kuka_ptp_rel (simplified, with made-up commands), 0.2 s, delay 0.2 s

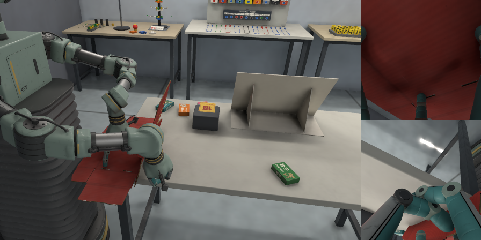R joints 80 29 -89 56 -103 81 4, 652 -192 815, 10 32 -94, -99 8 -7, 90, tips 0 31 93, -14 -8 111, -97 56 127. L joints 75 8 -90 93 -139 107 52, 448 -37 794, 1 0 -100, 100 2 1, 142, tips 0 83 147, 72 -41 146, -73 -41 146. Torso joints 315. Base. Camera 808 -880 1469, -12 86 -50, 99 15 1

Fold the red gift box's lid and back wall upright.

R: PTP_REL {A1 0.04, A2 0.21, A3 0.01, A4 0.41, A5 0.01, A6 0.05, A7 0.19}
R: GRIP(91.8)
R: SET_thumb({thumb_x 0.0, thumb_y 0.1, thumb_z -2.1})
L: PTP_REL {A1 1.49, A2 4.75, A3 0.62, A4 7.10, A5 0.75, A6 1.62, A7 1.35}
L: SET_index({index_x 1.9, index_y -1.1, index_z 0.2})
L: SET_middle({middle_x 0.3, middle_y -3.7, middle_z -0.9})
